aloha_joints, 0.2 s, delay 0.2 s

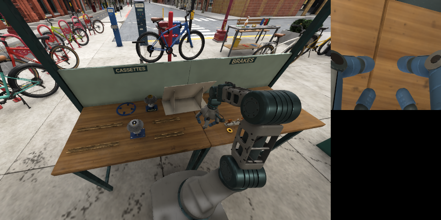R joints 79 -69 12 113 0 55 -67, 430 -226 109, 0 0 -100, 55 84 0, 50, tips 0 -35 157, 35 0 157, 0 35 157, -35 0 157. Torso joints 595. Base. Head -12 45. Camera 20 146 719, 69 -15 -71, -21 -98 0
[1.384, -1.196, 0.213, 1.970, -0.007, 0.962, -1.173, 0.31, 0.000, -0.035, 0.157, 0.035, 0.000, 0.157, 0.000, 0.035, 0.157, -0.035, 0.000, 0.157, 0.595, 0.000, 0.000, 0.000, -0.211, 0.787]

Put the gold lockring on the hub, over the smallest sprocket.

[1.463, -0.988, 0.335, 1.861, 0.000, 0.946, -1.260, 0.32, 0.000, -0.035, 0.157, 0.035, 0.000, 0.157, 0.000, 0.035, 0.157, -0.036, 0.000, 0.157, 0.595, 0.000, 0.000, 0.000, -0.211, 0.787]
